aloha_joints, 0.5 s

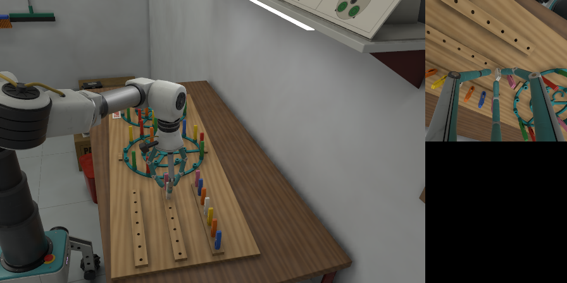R joints 75 57 -92 106 77 -78 -39, 547 -303 80, 0 0 -100, 0 100 0, 28, tips 0 -20 199, 17 10 199, -18 10 200. Torso joints 489. Base. Camera 436 -1111 769, 24 81 -54, 97 -24 7
[1.306, 0.987, -1.613, 1.854, 1.345, -1.364, -0.676, 0.16, 0.000, -0.020, 0.199, 0.017, 0.010, 0.199, -0.018, 0.010, 0.200, 0.489, 0.000, 0.000, 0.000]

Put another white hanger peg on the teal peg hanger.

[1.300, 0.986, -1.616, 1.852, 1.338, -1.356, -0.676, 0.14, 0.000, -0.020, 0.199, 0.013, 0.008, 0.200, -0.014, 0.007, 0.200, 0.489, 0.000, 0.000, 0.000]
